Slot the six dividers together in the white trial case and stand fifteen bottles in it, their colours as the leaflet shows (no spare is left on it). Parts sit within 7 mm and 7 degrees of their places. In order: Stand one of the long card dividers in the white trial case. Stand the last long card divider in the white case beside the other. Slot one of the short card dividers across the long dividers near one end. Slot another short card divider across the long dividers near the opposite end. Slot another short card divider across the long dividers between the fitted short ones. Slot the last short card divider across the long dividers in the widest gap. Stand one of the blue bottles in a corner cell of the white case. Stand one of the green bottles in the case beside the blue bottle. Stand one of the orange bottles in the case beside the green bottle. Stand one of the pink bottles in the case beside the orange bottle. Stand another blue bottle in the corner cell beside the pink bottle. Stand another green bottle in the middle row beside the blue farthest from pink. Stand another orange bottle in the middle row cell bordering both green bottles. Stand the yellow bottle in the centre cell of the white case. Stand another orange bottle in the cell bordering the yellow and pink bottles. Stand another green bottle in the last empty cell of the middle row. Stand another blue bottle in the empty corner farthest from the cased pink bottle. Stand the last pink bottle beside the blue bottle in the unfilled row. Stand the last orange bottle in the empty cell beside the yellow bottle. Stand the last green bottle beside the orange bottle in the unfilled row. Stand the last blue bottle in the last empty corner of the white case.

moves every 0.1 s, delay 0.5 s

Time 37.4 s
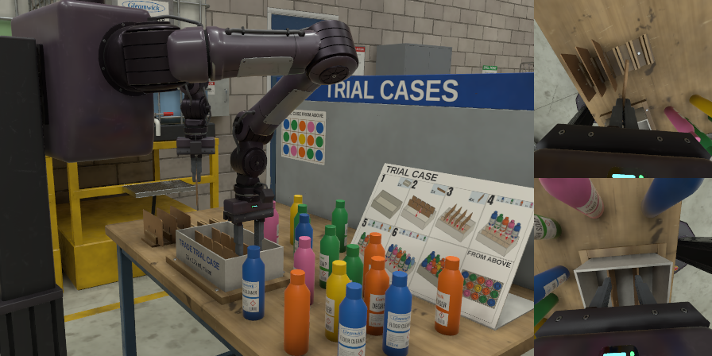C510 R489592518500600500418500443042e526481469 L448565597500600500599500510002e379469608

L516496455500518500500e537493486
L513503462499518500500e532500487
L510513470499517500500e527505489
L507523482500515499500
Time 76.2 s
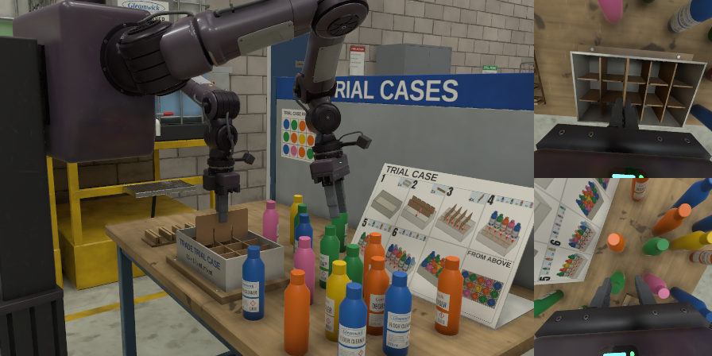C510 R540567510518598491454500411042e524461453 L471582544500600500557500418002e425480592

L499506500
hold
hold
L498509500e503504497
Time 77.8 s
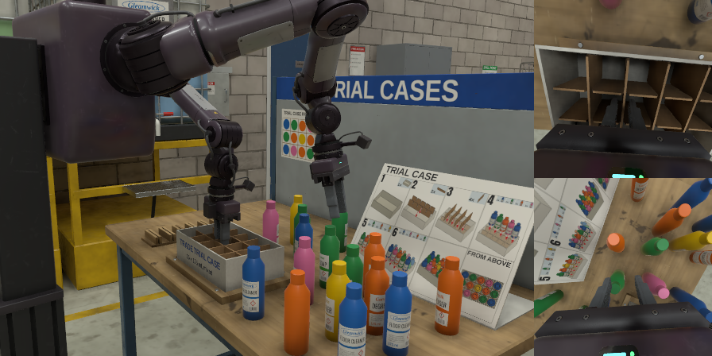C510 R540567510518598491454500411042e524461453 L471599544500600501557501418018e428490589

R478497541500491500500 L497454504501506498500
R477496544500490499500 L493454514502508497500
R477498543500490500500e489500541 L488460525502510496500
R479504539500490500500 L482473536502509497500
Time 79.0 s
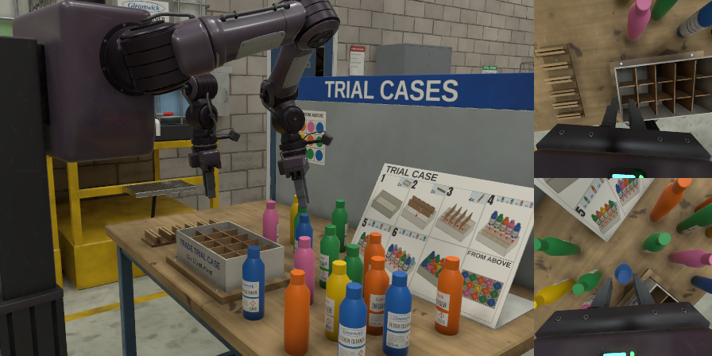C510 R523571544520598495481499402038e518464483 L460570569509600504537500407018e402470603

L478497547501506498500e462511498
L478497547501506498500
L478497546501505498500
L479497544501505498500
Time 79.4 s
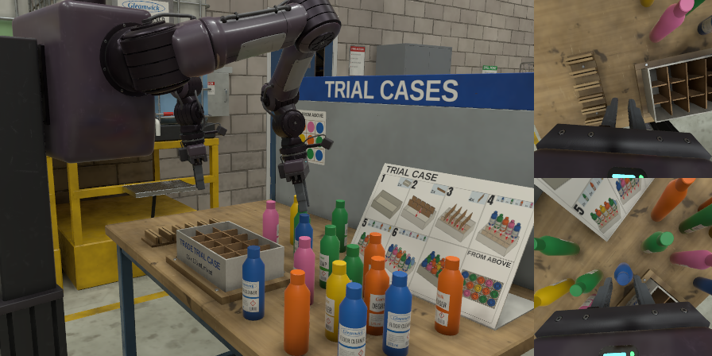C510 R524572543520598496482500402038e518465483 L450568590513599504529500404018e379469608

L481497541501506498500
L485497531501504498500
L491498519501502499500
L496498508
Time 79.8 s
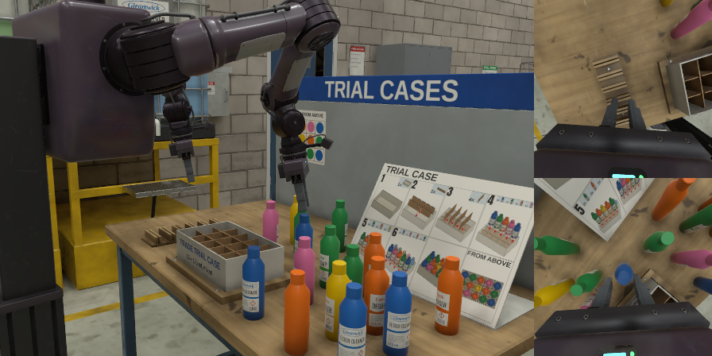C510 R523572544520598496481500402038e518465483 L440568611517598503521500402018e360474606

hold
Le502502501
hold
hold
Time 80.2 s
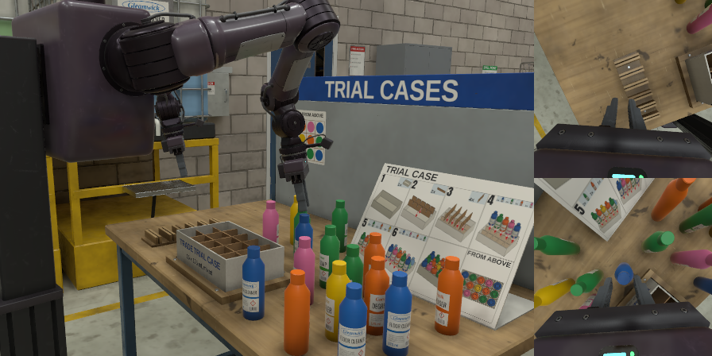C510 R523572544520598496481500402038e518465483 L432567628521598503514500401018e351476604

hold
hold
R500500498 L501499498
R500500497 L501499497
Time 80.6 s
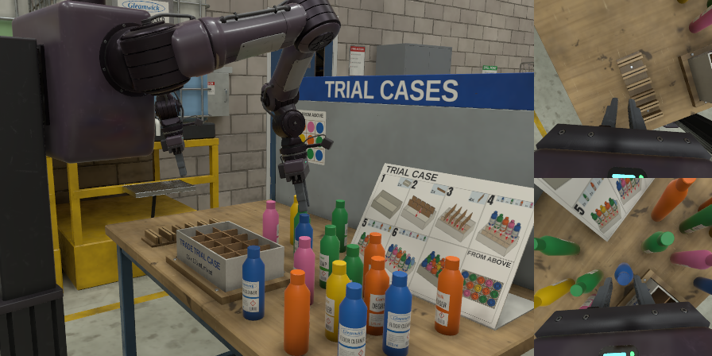C510 R524572543520598496481500402038e518465483 L432567629521598503514500401018e350477604

hold
L500499498
R500499499
hold
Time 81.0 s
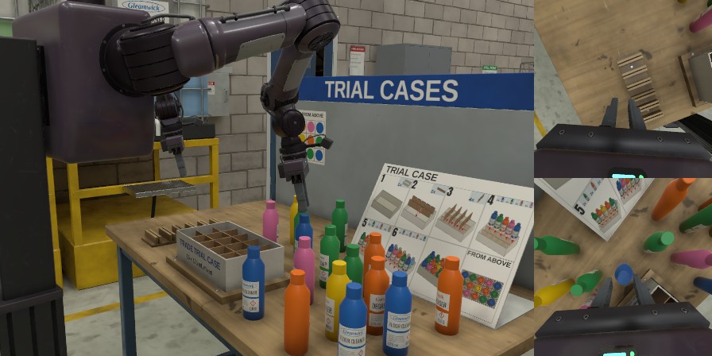C510 R523572544520598496481500402038e518465483 L432567629521598503514500401018e350477604

R500504499
R501513498500499500500
R501518498
R500517499
R500512499
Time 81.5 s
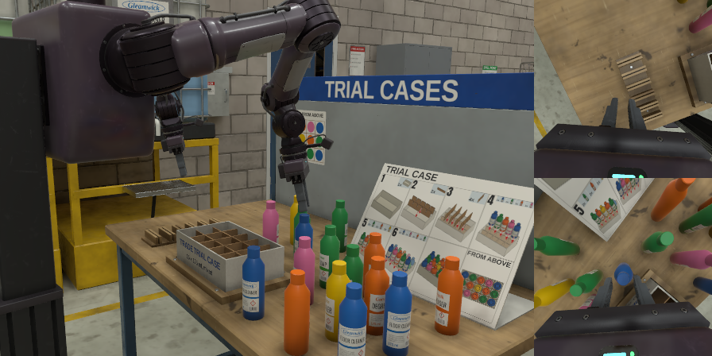C510 R524572543520598496481500402038e518465483 L432567629521598503514500401018e350477604

R499506498
hold
R500499498
R500499499500500500484
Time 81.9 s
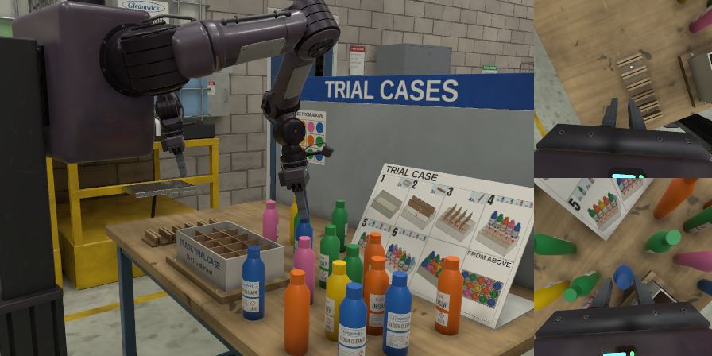C510 R524578543520598496482500402038e518468484 L432567629521598503514500401018e350477604

R500499499
hold
hold
hold
hold
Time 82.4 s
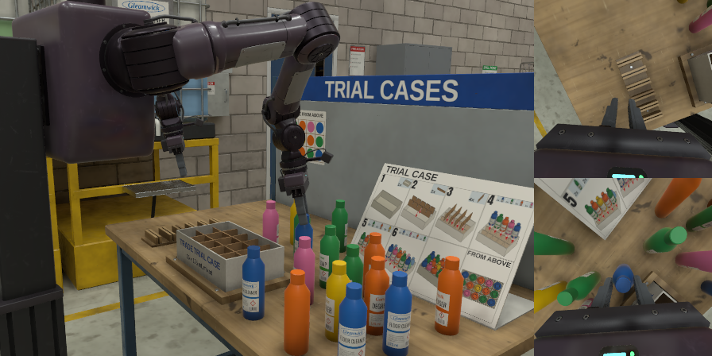C510 R524580543520598496482500402038e519470485 L432567629521598503514500401018e350477604

R500493498e498494502
R499480499500498500495
R493468502500494499500
R484460506501491500500
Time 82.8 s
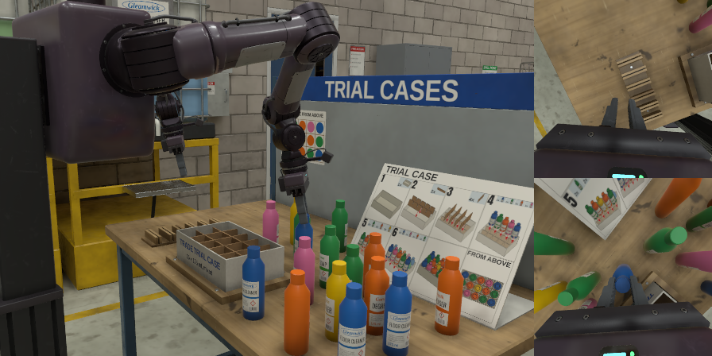C510 R524580543520598496482500402025e518470485 L432567629521598503514500401018e350477604

R474461510500490500500
R465469515500490500500
R458476518500490500500e484487519
R458479519500491500500e481488522
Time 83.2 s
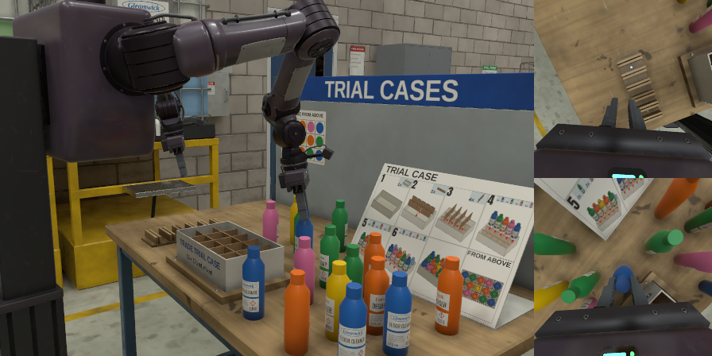C510 R524577543520598496484499401025e518467484 L433567629521598503514500401018e350477604

R457480519500491500500e481490521
R457480518500490500500e480491521
R457480518500490500500e478491521
R457479518501491500500e473487520
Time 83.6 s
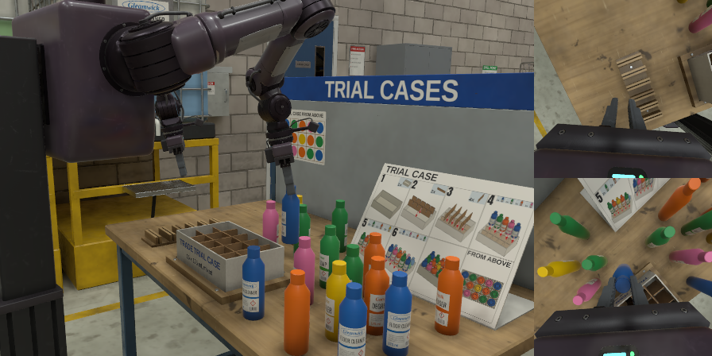C510 R513561548521598500498500400025e515459485 L432566629521598503514500401018e350477604

R458482518501491500500e469484519
R460488517500490500500e470489519
R469497513500491501500
R485507506500494501500
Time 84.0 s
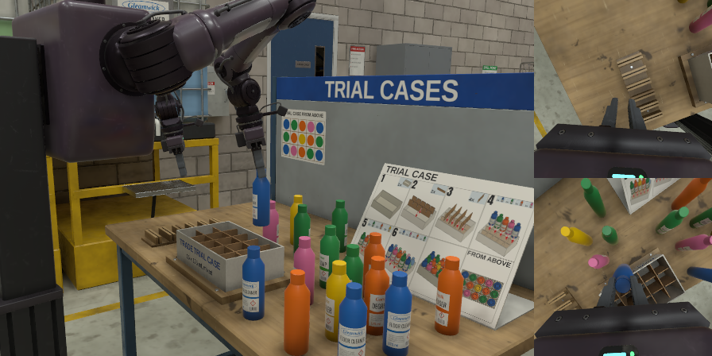C510 R494552557521598502513499401025e506453494 L432567629521598503514500401018e350477604

R497510500500497500500
R501506498501499500500
hold
hold
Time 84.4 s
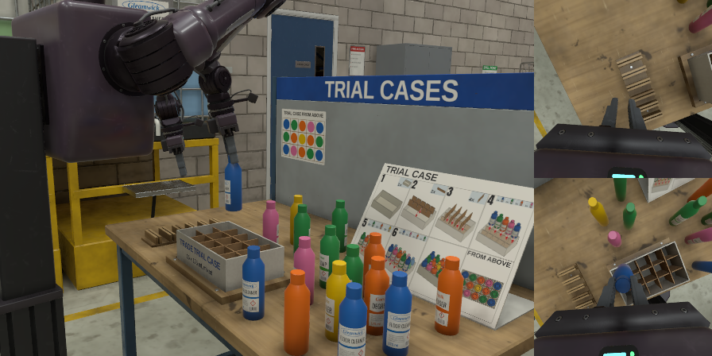C510 R475545566520598505528499404025e494447502 L432567629521598503514500401018e351477604

hold
hold
R501508499
R502518499
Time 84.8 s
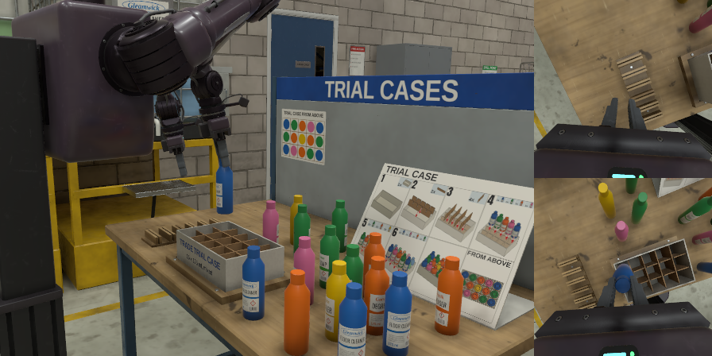C510 R471549568520598507534500406025e492449505 L433567629521598503514500401018e351477604

R501519499
R500516499
R499512498
R499509497
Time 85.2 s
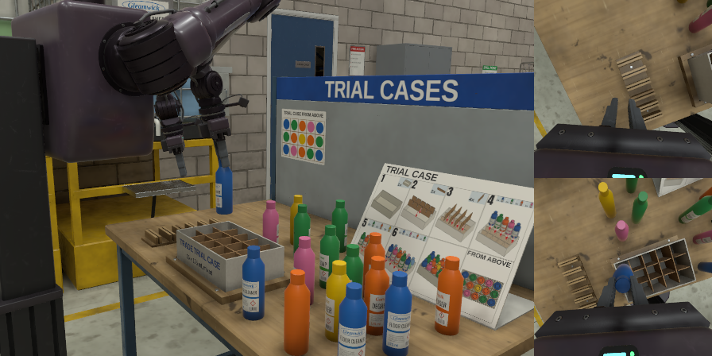C510 R471549568520598507533500406025e492449505 L432567629521598503514500401018e351477604

R500508498
R500508498
hold
hold
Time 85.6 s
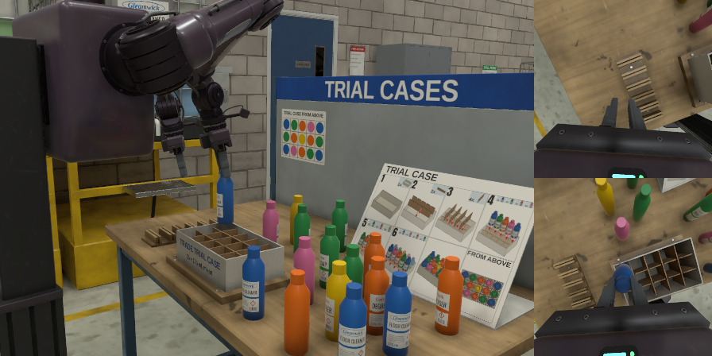C510 R471557568519598507533500406025e492454507 L432567629521598503514500401018e351477604

hold
hold
hold
R500513499
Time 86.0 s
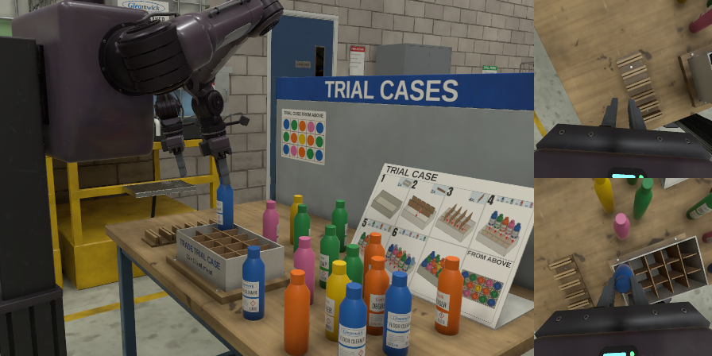C510 R471561568520598507533500406025e493456508 L432567629521598503514500401018e351477604

R500527499e495517511
R500534498e495519511
R500533498e499526510
R500524498e502525507
R500514498500500500513e502519504
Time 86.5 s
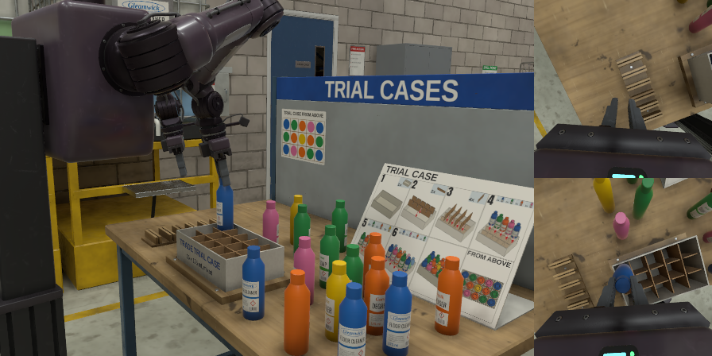C510 R471564568519598507533500406025e492458509 L432567629521598503514500401018e351477604

R500506498
hold
hold
hold
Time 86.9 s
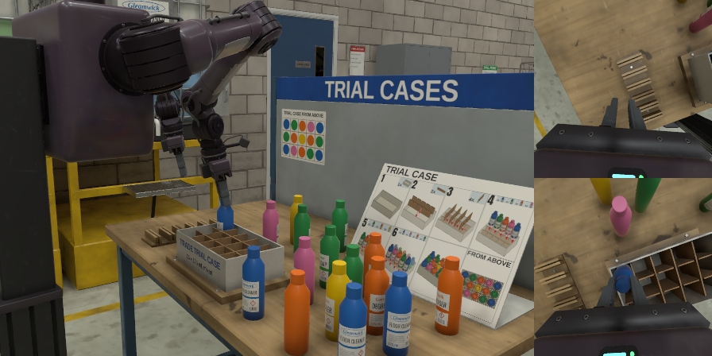C510 R471577568520598507533500406025e492465512 L432567629521598503514500401018e351477604

hold
R500496498
R501483498500499499500
R504471499501497499500
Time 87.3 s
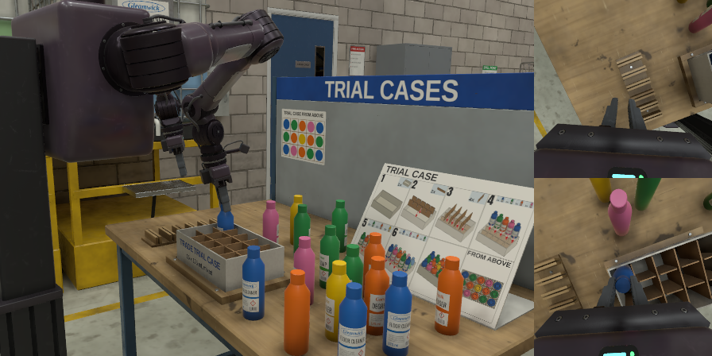C510 R471579568520598507533500406026e493470513 L432567629521598503514500401018e351477604

R520473502501492498500
R539481505501487496500
R551489507502486496500
R554494508503487496500e514492485
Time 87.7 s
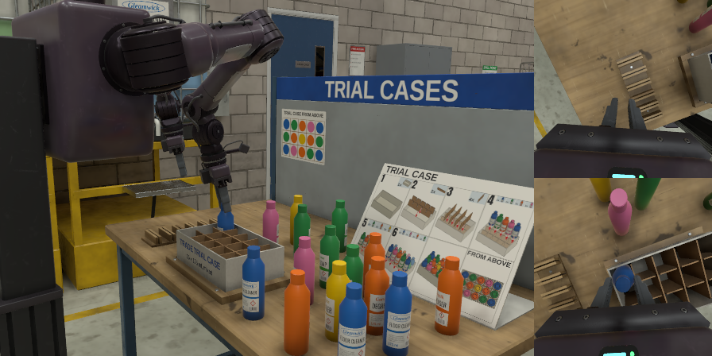C510 R471578568520598507534500406038e493470513 L432567629521598503514500401018e351477604

R554496508503487497500e513494486
R553496507503487497500e515499485
R553497507503487496500e519508484
R553497507503487496500e521515483
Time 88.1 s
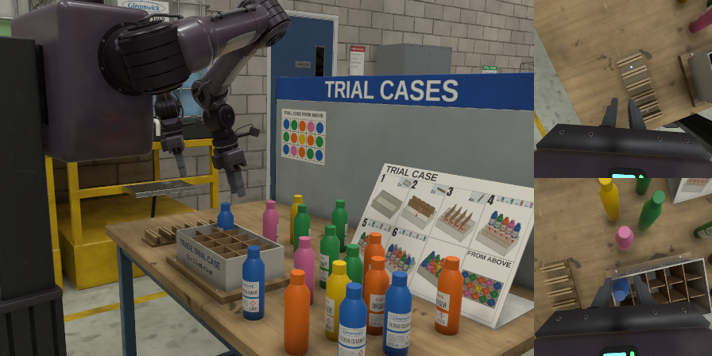C510 R483568570523597512547499412038e497462508 L432567629521598503514500401018e351477604

R553497507503487497500e520517483
R553496508504486497500e518518484
R553496508504486497500e516520486
R552498507504487497500e512521491
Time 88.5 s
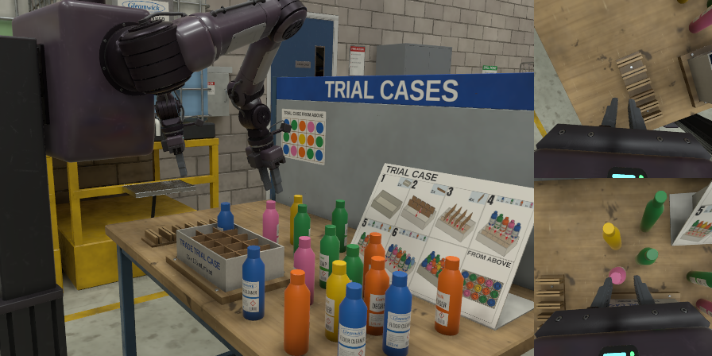C510 R507567575525595520564500423038e504459500 L432567629521598503514500401018e351477604

R549501507504487497500e508522496
R543506506504487497500e505522499
R525512503503490498500e502519502
R508515500502494499500e501517502
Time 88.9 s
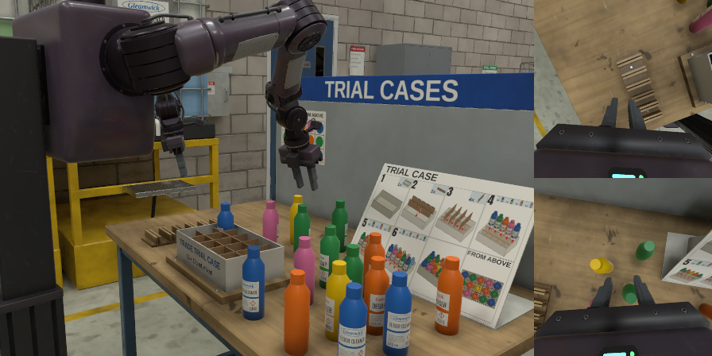C510 R531566579524592530578500438038e513465492 L432567629521598503514500401018e350477604

R500509499e500511502
Re499506503
hold
hold
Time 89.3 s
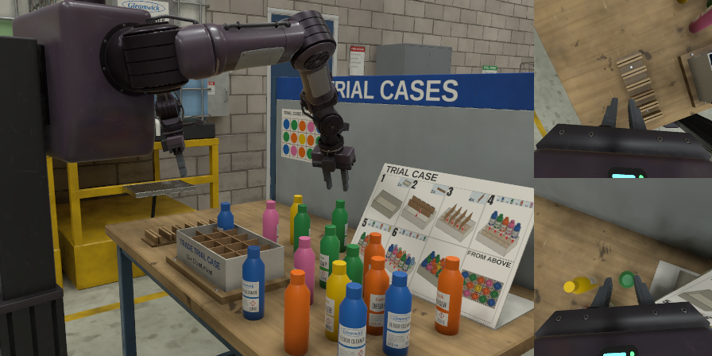C510 R552568583521590539589500454038e517474488 L432567629521598503514500401018e350477604

R499509498
R499518497
R500520497
R500515498
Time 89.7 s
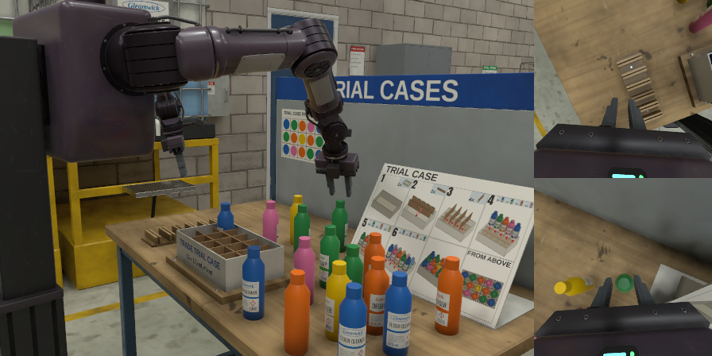C510 R552571583520589541590500457038e518477488 L432567629521598503514500401018e350477604

R499508498
hold
hold
R500499498501500500483
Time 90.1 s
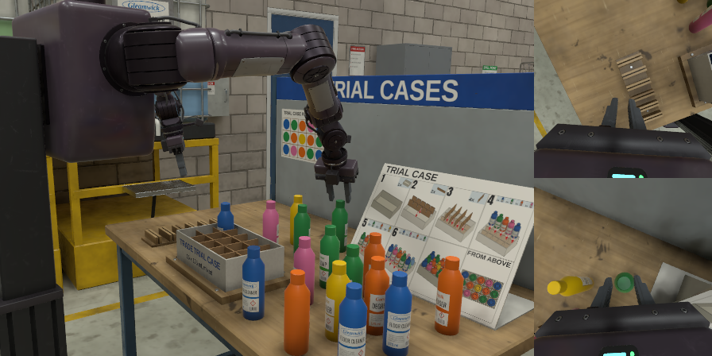C510 R552577583520589541590500457038e518480489 L432567629521598503514500401018e350477604

hold
R500499498500500500500
hold
hold
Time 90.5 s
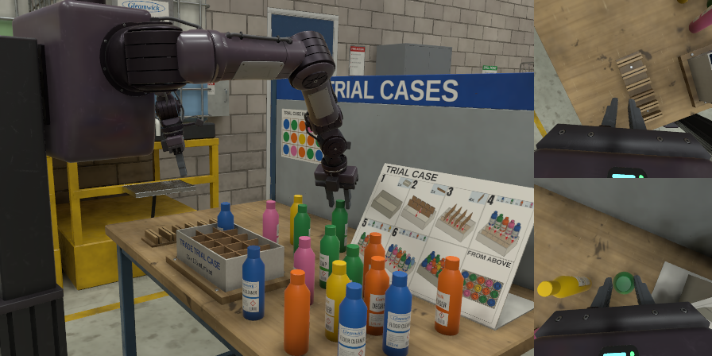C510 R552580582520589541590500457038e518483489 L432567629521598503514500401018e350477604

hold
R500496498500500500495
R500484498500501500500
R499470499
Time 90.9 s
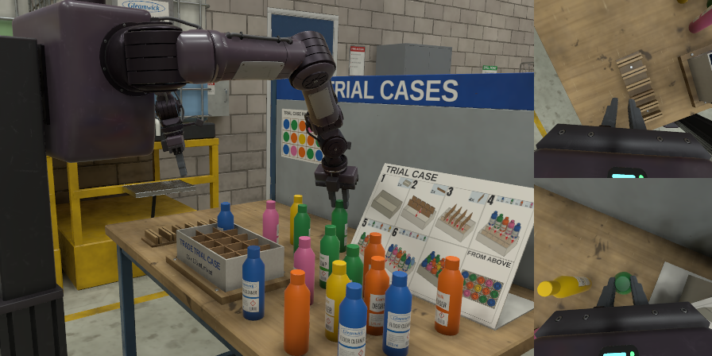C510 R552580583520589541590500457025e518483489 L432567629521598503514500401018e350477604

R498457498500502500500
R496450497500503500500
R493447496501504500500e498470494
R488449494500504500500
R478455491500504500500
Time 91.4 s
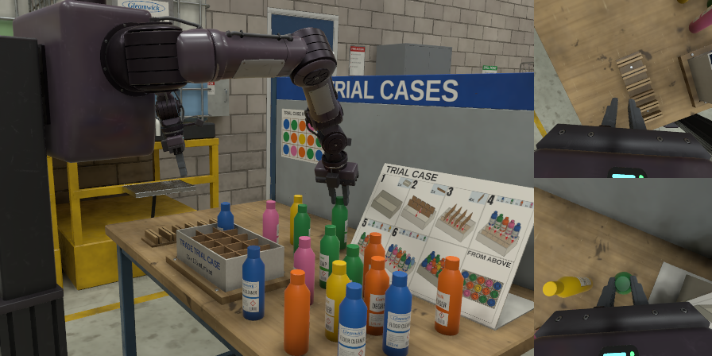C510 R553576583520589541590500456025e518481489 L432567629521598503514500401018e350477604

R469463489500504500500
R461473486500503500500
R455481484500503500500
R452488483500503500500
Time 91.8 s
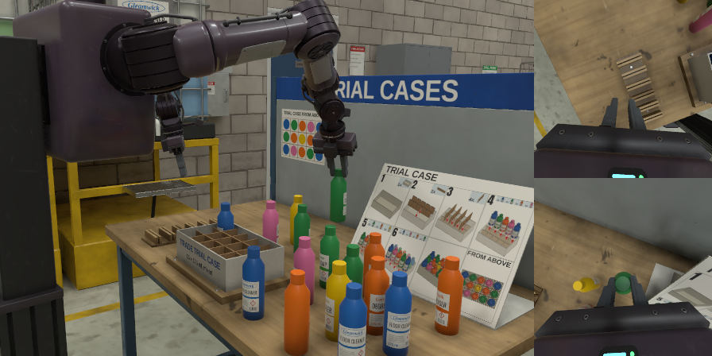C510 R550554582522589540588500452025e518469484 L432567629521598503514500401018e350477604

R451493483500503500500e496490498
R451498483500504501500e495492503
R451500483500504501500e495494506
R451502483500503500500e493495510
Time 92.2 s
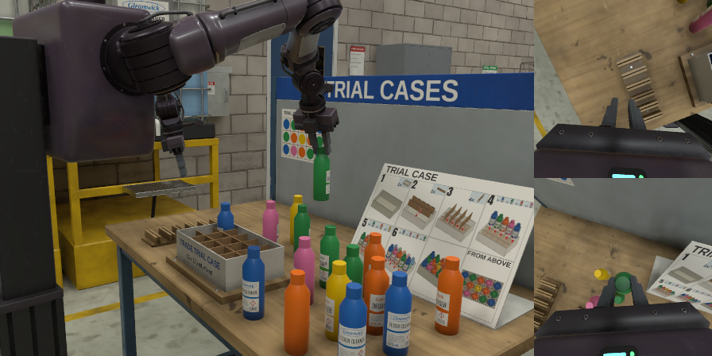C510 R535540577524589538585500447025e518458478 L432567629521598503514500401018e350477604

R451503483500503500500e492495513
R451504483500503500500e490496518
R452506483500503500500e488497521
R455511484500503501500e487501524
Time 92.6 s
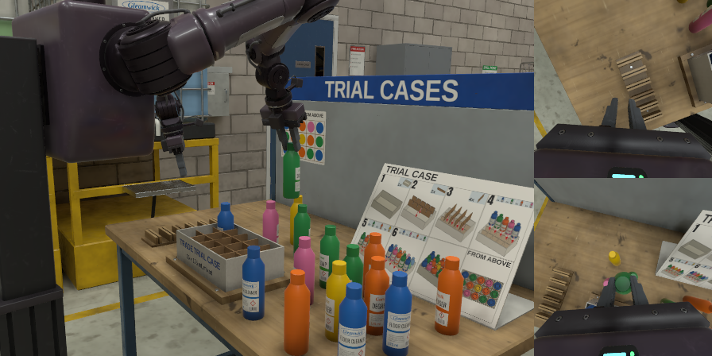C510 R514537570526589537582500442025e517453476 L432567629521598503514500401018e350477604

R462515486500504500500e487504525
R477517491e491507520
R492515496e497508511
R500509497500501501500e500505504
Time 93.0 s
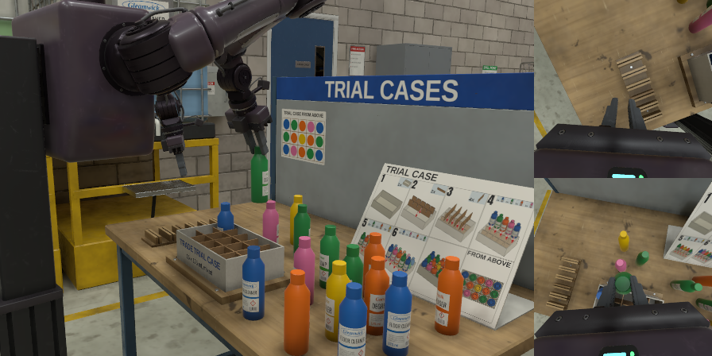C510 R492539563528589536579500439025e513450481 L432567629521598503514500401018e350477604

hold
R500498498500500500500
hold
hold
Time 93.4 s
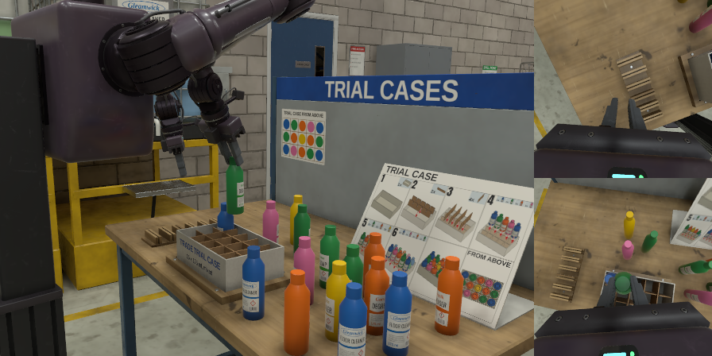C510 R478546558530589535576500435025e508451491 L432567629521598503514500401018e351477604

R499499499
R500504499
R500513499
R500518499
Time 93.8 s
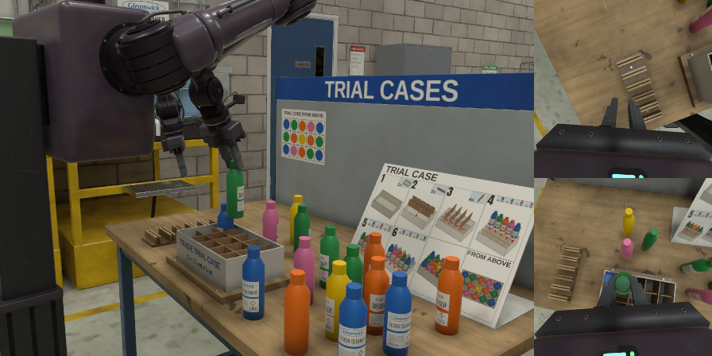C510 R479548558530589534576500435025e508452492 L432567629521598503514500401018e351477604

R500518499
R499514499
R499511498
R500508498
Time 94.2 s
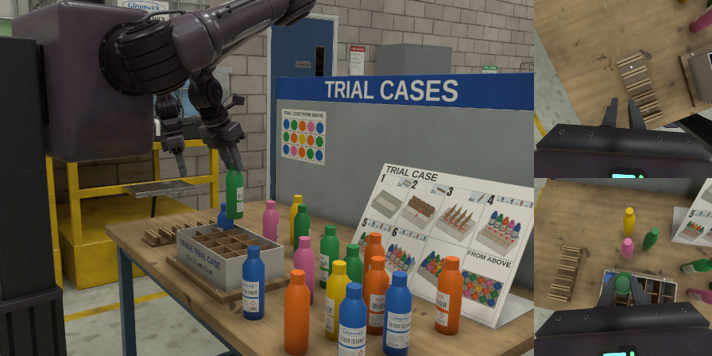C510 R478550558530589534576500435025e508453492 L432567629521598503514500401018e351477604

R500508497
R500506498
R500502499
hold
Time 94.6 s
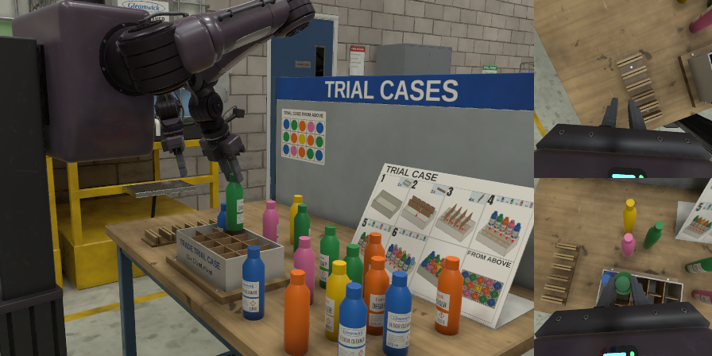C510 R478557559530589534576500435025e508458495 L432567629521598503514500401018e351477604

hold
R499512498
R500527498
R500534498
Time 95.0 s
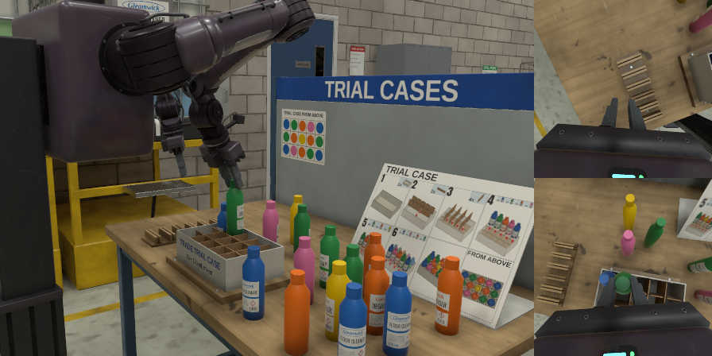C510 R479561559530589534576500435025e508460496 L432567629521598503514500401018e351477604

R500533499
R500524498e498514507
R499514497500500500513e498506504
R499505498
hold
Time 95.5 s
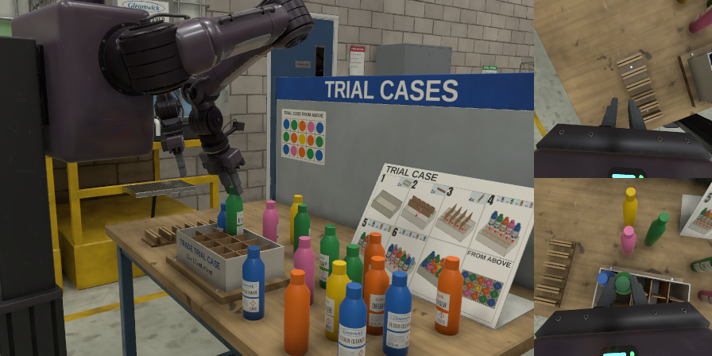C510 R479567558530589534576500435025e508464498 L432567629521598503514500401018e351477604

hold
R500499498
hold
R500497498
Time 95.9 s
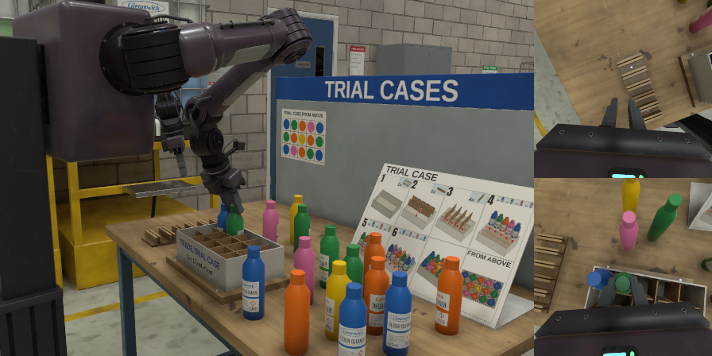C510 R479579559530589534576500435025e507471502 L432567629521598503514500401018e351477604

R500484498
R502472496500499500500
R516473485499498501500
R530482473498497502500
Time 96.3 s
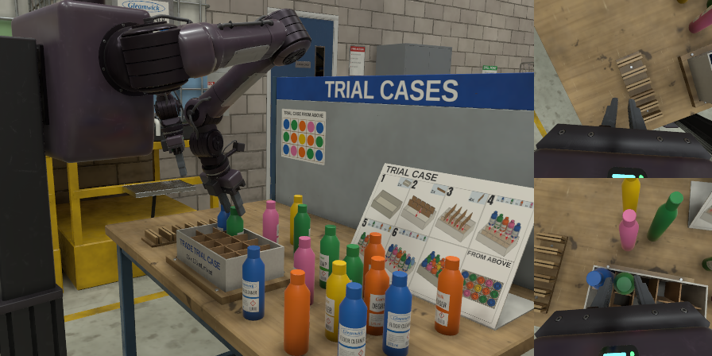C510 R479579559530589534576500435038e507471502 L432567629521598503514500401018e351477604

R539491466498497502500
R542497464498497502500e524492447
R541498464498498502500e519496446
R540498465498498502500e519509439
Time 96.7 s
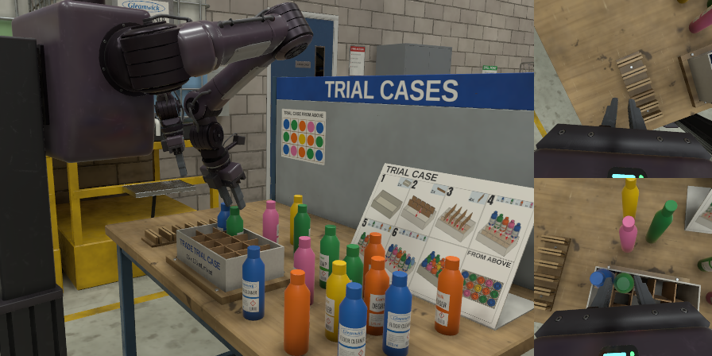C510 R479572558529589534576500435038e508467499 L432567629521598503514500401018e351477604

R540499465498497502500e516520434
R541499464498497501500e509522434
R541499463498497501500e502523437
R542499463498498501500e496520443
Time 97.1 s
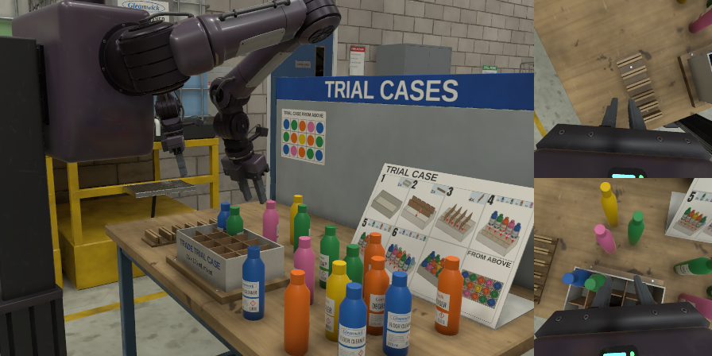C510 R495568545525591533579500439038e519461478 L433566629521598503514500401018e351477604

R542499464497498501500e492519451
R541499464497497501500
R541498464498497501500
R541498465498498501500
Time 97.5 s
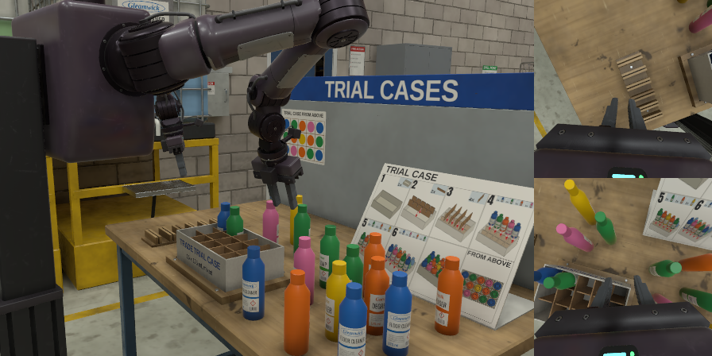C510 R513567530522593531581500442038e526467448 L432567629521598503514500401018e350477604

R541498465497498501500
R541498465497497501500
R540498465498497501500
R540498465498497501500
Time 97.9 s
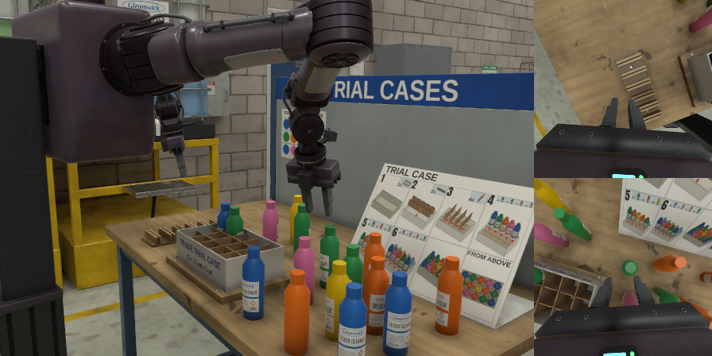C510 R532567514518594528584500445038e523476424 L432567629521598503514500401018e350477604

R541498465497498501500
R541498465497498501500
R540499465498497501500
R540499465498497501500
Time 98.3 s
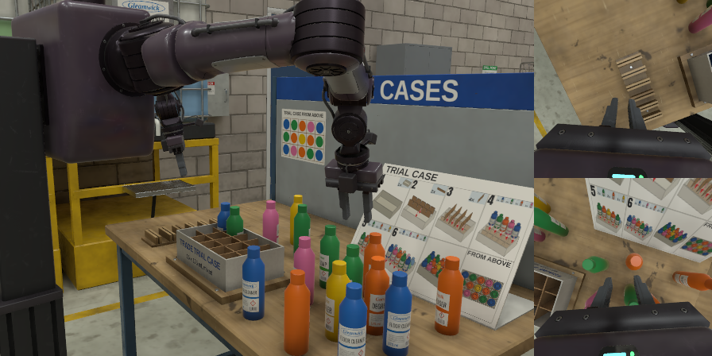C510 R551566499515595525586500449038e517479413 L432566629521598503514500401018e351477604

R538503466497498501500
R533508471497498501500
R520513482498498500500
R507515494
